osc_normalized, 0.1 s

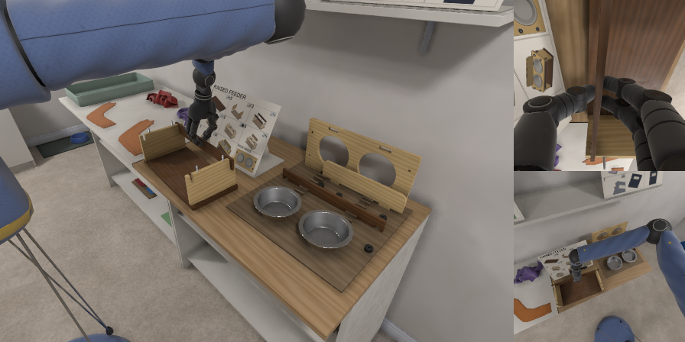R 777 -17 141, 2 21 -98, -97 23 3, 4, tips 0 -15 176, 15 11 177, -15 11 178. Base. Camera 55 -794 685, 68 48 -56, 57 -82 0

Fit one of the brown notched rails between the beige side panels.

[-0.001, -0.001, -0.009, 0.000, 0.000, 0.000, 1.00, 0.000, 0.000, 0.000, 0.000, 0.000, 0.000, 0.000, 0.000, 0.000, 0.000, 0.000, 0.000]
